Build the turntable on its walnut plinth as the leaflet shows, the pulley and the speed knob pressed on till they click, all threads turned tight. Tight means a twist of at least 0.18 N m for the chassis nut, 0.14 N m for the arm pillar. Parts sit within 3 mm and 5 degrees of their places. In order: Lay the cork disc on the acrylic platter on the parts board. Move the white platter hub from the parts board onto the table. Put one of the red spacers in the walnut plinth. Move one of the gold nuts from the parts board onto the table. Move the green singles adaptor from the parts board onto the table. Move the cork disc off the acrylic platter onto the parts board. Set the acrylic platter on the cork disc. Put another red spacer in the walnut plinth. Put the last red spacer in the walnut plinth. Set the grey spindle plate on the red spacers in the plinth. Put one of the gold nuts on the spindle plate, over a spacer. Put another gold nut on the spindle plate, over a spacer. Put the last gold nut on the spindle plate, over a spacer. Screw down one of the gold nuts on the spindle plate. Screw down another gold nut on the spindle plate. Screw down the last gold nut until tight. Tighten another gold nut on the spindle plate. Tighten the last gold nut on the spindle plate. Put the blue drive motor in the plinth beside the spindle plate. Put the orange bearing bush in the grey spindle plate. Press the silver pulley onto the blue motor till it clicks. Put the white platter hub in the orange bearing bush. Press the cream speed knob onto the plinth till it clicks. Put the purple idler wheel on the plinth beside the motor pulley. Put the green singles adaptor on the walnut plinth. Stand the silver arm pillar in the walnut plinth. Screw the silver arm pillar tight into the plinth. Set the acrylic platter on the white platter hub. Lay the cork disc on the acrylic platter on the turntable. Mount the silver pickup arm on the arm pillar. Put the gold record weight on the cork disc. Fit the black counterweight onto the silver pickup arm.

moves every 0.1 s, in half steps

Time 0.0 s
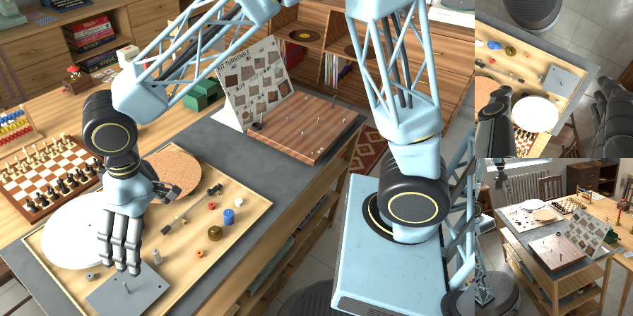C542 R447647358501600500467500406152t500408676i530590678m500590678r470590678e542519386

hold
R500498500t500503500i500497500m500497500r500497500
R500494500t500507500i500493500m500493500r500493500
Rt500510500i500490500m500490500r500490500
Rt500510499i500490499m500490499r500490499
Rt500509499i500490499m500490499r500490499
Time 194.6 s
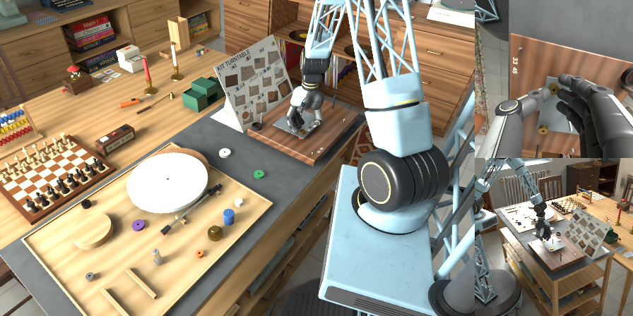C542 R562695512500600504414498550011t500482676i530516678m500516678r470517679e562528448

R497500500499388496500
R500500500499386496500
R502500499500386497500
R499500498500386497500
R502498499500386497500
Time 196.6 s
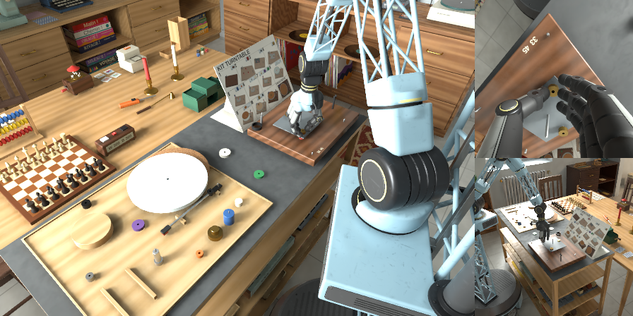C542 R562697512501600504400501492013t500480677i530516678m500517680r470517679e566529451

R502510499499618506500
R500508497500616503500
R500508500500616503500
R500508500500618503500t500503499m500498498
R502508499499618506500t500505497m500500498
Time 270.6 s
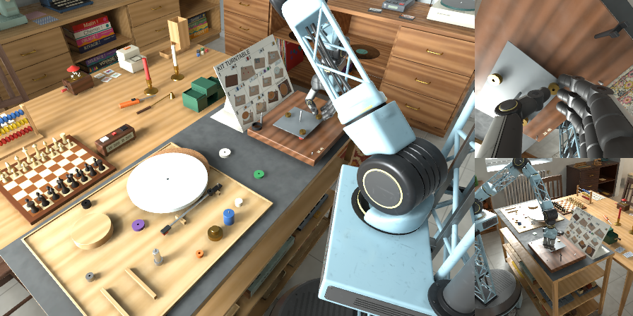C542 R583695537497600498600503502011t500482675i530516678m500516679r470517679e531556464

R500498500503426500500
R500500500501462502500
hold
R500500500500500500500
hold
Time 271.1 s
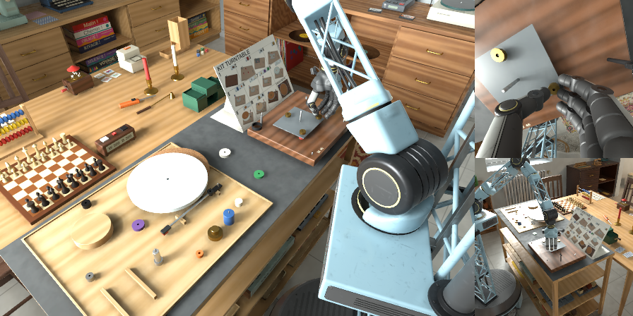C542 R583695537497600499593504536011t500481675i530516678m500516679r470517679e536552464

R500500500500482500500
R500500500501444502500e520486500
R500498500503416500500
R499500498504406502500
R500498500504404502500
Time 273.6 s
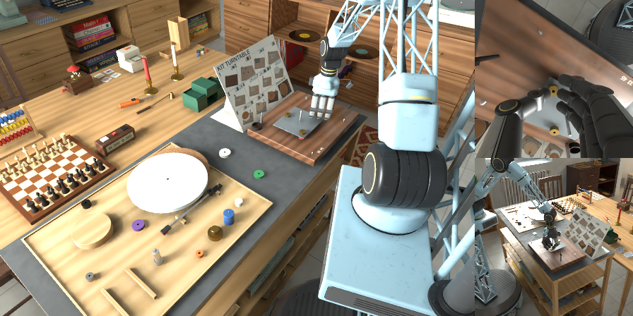C542 R583697537497600499476498403011t500482675i530516678m500516678r470517679e593539464

R498510501498552501500e497504505
R499508498498570501500t500499501m500501499e475502504
R497506500497584500500
R497506500496598498500t500499502
R499506498496606498500
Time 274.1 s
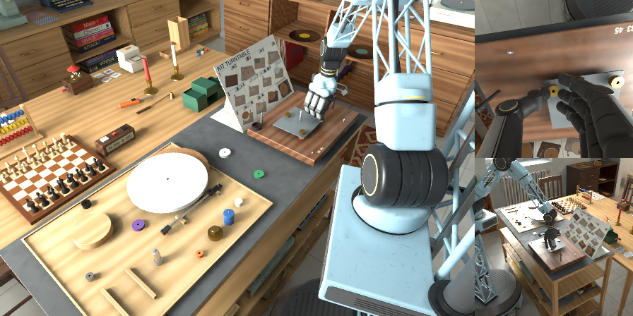C542 R583697537497600499417497444013t500481676i530516678m500518677r470517679e587539464

R499506498496608498500m500498501
R499506498496610501500m500497501
R499508498496610501500
R499508498494608499500
R499508498496608498500t500500499m500500499
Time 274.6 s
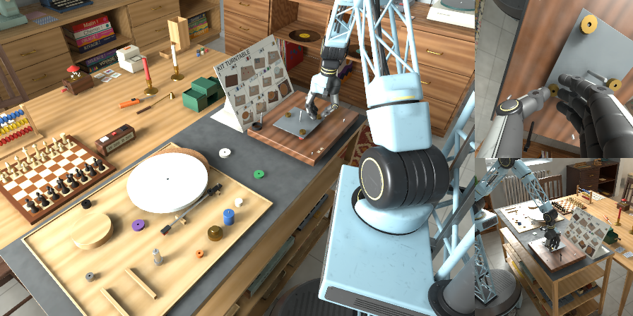C542 R583697538497600499407498538012t500481677i530516678m500517679r470517679e573540465

R499508498497608500500t500501498e438514503
R499508498497608500500t500501497m500500498
R499506498496608498500m500499499
R499506498496606498500t500501499m500498499
R499504498497604500500t500502501m500497501
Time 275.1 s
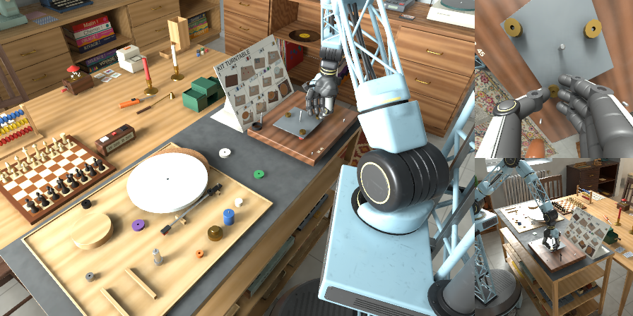C542 R583698537497600499479501598013t500481674i530516678m500517677r470517679e558543465

R499504498497602500500
R499504498497602500500
R499506498497602500500
R499506498497600500500e444528503
R499506498496600498500
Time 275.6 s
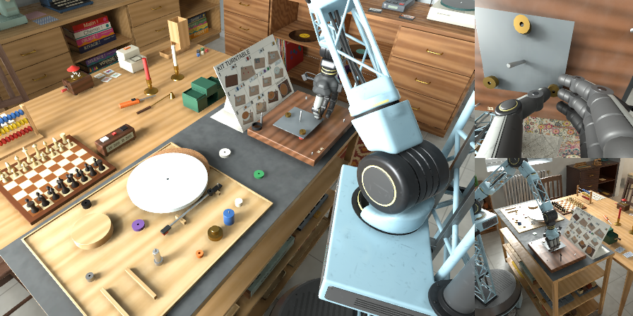C542 R583697537497600499565503576012t500482675i530516678m500517678r470517679e546548465

R499506498496600498500
R499506498497598500500t500499501m500499500
R499506498497596500500m500498499
R499508498497596500500t500499501
R499506498497596500500
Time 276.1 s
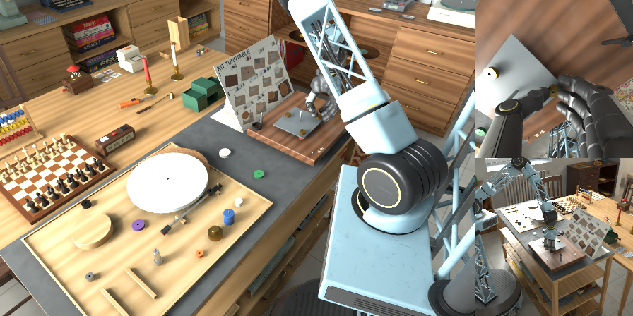C542 R583697537497600499600503499013t500481676i530516678m500517678r470517679e534555465

R499506498497594500500m500497500e453538501
R497506500496594498500
R497506500496592498500
R499506498497588500500
R499506498497558500500
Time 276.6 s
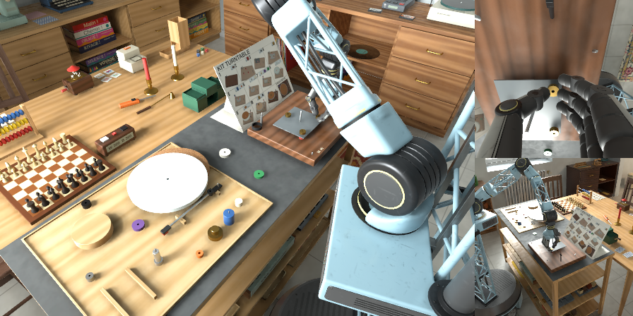C542 R583697537496600499572502431013t500481676i530516678m500517678r470517679e524563464

R497508500499524498500
hold
Rt500501500m500501500
R500506500500506500500t500502499
R500506500498534501500
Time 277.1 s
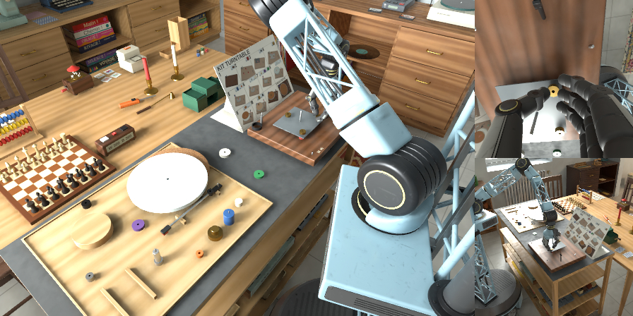C542 R583697537496600499562502422013t500481676i530516678m500517678r470517679e523564464

R499506498497568500500t500502499m500499500e474530503
R499500498497570500500m500498500
R499490498499540498500t500503499m500497500
R502484499500496500500m500496500
R500488500502452499500t500499501m500500499
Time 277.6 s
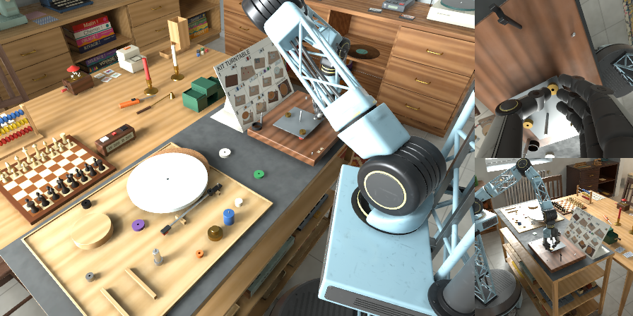C542 R583696537496600499533500406009t500483675i530516678m500515678r470517679e519566464

R501494502503422500500m500501500e524476499
R498498501501412502500m500502500
R501498502503412500500
R498500501503410500500
R500500500503410500500
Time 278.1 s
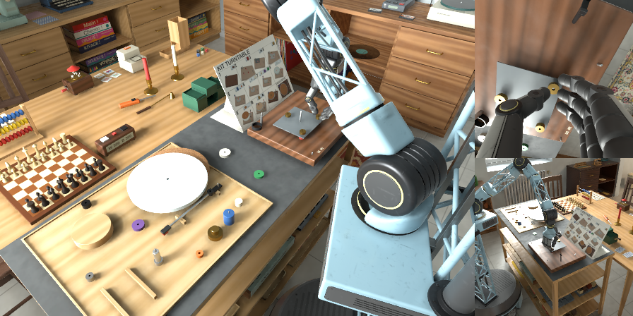C542 R583695537497600499593502464012t500481676i530516678m500516678r470517679e527559463

R500500500504408502500e537472502
R500498500502408503500
R498498501503408500500
R501500502503408500500
R500500500503406500500
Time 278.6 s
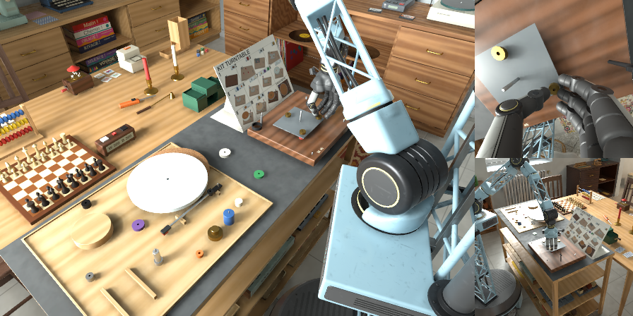C542 R583695537497600499588503547012t500481676i530516678m500516678r470517679e538551463

R500498500503404500500
R500498500502404503500
R500500500502404503500e544480501
R500500500503402500500
R497500500503400500500
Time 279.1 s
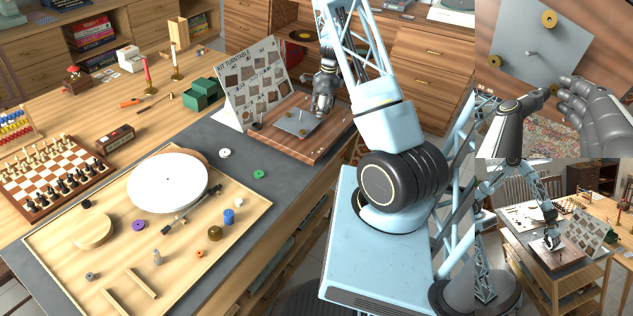C542 R583695537497600499517502598012t500481676i530516678m500516678r470517679e550545463

R500498500504400502500
R503498500504400502500
R499498498503400500500
R497498500503400500500
R500500500503398500500
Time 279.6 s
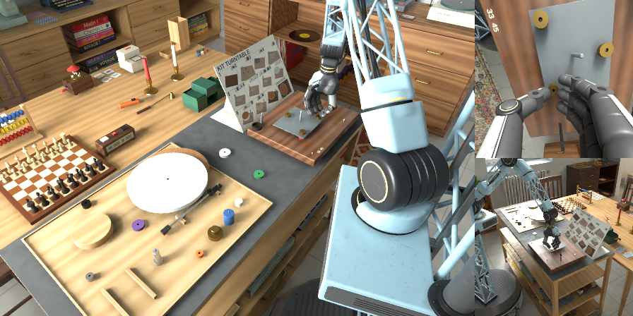C542 R583695537497600499431499572012t500481676i530516678m500516678r470517679e563540463

R500500500504398502500
R499500498502396503500e548492500
R499500498503394500500
R500500500503394500500
R502498499503396500500
